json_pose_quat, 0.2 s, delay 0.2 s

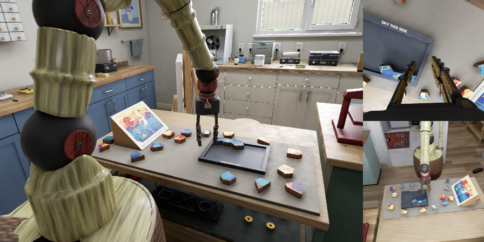R 526 -275 926, 1 -1 -100, -6 100 -1, 48. Base. Camera -326 -277 1359, 92 11 -38, 11 -99 -3
{"arm": {"position": [0.526, -0.275, 0.926], "rotation": [0.002, -0.033, 0.999, -0.003], "gripper": 0.048}, "base": [0.000, 0.000, 0.000]}

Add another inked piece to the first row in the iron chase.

{"arm": {"position": [0.498, -0.156, 0.926], "rotation": [0.000, 0.123, 0.992, -0.001]}}
